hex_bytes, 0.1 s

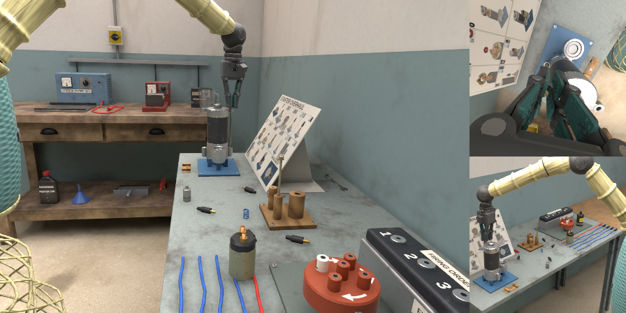R -6 145 1174, 0 100 1, -98 0 -22, 9. Base. Camera 392, 1 29 96, 100 -3 0

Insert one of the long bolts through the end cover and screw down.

7FF82180180D813A35FEF800800800
